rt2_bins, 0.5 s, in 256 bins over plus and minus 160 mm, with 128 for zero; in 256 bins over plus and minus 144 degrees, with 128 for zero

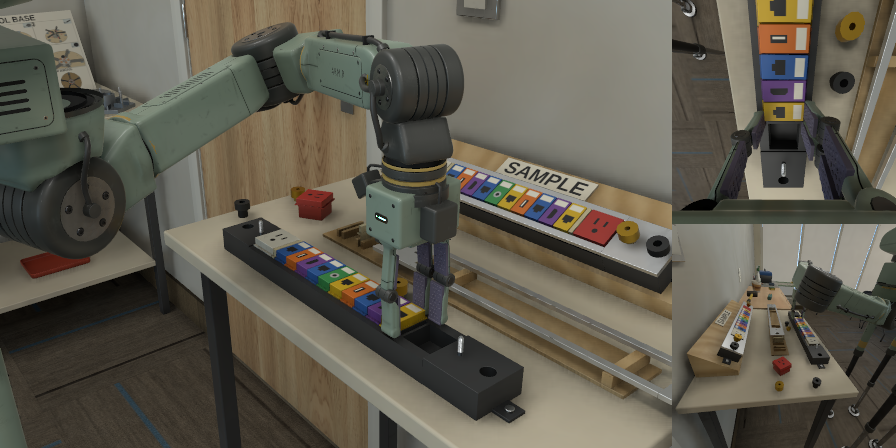R 502 -264 50, 1 0 -100, 100 0 1, 43. Base. Camera 51 -738 438, 55 73 -40, 80 -60 -2

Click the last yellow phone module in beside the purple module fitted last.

0 128 128 126 128 128 128 141 128 128 128
